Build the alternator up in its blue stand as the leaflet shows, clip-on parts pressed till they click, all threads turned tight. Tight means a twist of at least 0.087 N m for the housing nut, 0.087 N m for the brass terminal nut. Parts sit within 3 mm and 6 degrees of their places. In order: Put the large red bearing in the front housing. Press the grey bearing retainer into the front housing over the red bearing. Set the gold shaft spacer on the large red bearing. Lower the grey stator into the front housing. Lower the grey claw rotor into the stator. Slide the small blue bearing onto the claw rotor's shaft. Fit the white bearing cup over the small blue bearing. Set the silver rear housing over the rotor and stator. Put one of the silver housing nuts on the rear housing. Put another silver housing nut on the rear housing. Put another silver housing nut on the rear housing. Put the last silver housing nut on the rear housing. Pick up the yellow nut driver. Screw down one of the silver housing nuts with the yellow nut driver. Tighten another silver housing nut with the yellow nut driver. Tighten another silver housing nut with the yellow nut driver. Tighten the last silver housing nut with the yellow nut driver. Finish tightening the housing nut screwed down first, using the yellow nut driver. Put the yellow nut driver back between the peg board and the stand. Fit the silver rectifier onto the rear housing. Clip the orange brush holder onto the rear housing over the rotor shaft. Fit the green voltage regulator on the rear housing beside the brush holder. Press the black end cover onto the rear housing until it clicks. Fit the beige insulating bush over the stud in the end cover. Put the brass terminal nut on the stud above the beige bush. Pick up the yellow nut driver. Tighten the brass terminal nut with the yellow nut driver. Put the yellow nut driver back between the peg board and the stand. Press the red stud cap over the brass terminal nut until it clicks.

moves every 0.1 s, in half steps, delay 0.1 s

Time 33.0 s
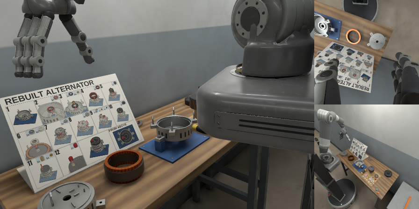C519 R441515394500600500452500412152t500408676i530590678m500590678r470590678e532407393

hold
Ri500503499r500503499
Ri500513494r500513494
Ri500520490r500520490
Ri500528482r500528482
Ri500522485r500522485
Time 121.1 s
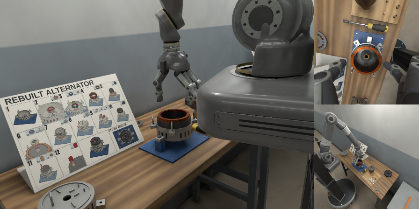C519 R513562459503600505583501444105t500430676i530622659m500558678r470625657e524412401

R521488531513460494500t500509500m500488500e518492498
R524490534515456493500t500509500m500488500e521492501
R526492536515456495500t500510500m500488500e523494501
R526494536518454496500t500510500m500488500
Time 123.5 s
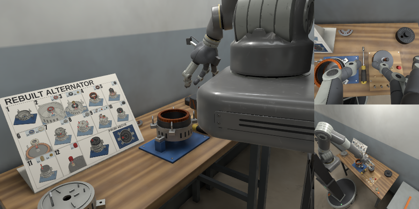C519 R534555490465586536572500569029t500473676i530624657m500525678r470622659e585416412

R513498519506478506500e554528505
R512498517504480507500e532520507
R512498517504480507500e520516508
R513496519504476507500e522520510
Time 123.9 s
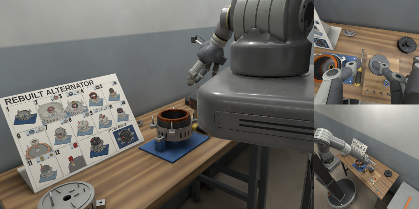C519 R537554495454583532558501581029t500473676i530625657m500525678r470622659e598423414

R519496527506466511500e533532519
R526496536506460513500e537542530
R525500538507458515500e528546539
R521506533506462513500e514544544
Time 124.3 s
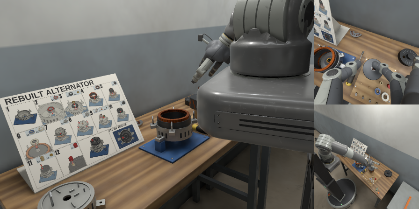C519 R541553502439576520533501595029t500473676i530625657m500525678r470623659e604431420

R517510526503470510500e507540542
R515512520502476508500e504538537
R512516517502482508500e502534531
R508518512502488506500e500528527
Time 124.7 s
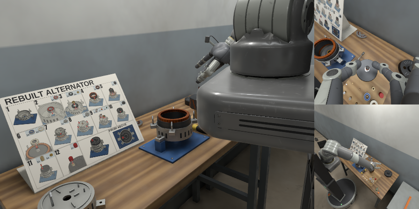C519 R545556506431571509513500599029t500473676i530625657m500525678r470623659e605440428

R502518506501494502500e496516520
R501518502500498500500e494510515
R500514500e491504511
R500508500e490500508
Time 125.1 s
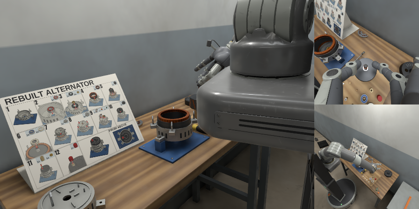C519 R545560507429571507510500600029t500473676i530625657m500525678r470623659e605442432

R500504500e489496506
R499502498e489496504
hold
R500500500
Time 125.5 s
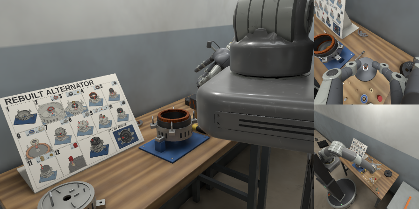C519 R545561507430571507510500599029t500473676i530625657m500525678r470623659e602442433

hold
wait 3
R499506498
R499512498e490502509
R500520500e484504516
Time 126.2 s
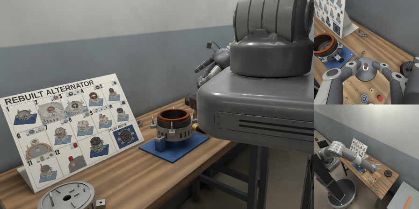C519 R545562507430571507510500599029t500473676i530625657m500525678r470623659e602442433

R500526500
R499526498
R502520499
R500514500
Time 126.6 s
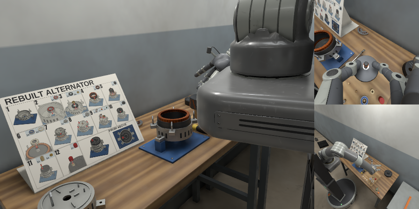C519 R545567507430571507510500600029t500473676i530625657m500525678r470623659e601444436

hold
R500502500
hold
hold
hold
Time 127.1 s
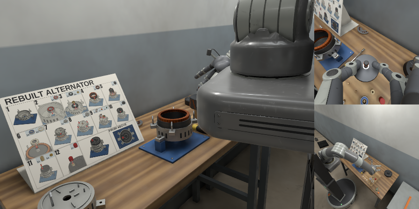C519 R545568507430571507510500599029t500473676i530625657m500525678r470623659e601446437

Rt500505500m500495500r500502498
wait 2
Rt500505500m500495500
Rt500504500m500495500
Rt500504500
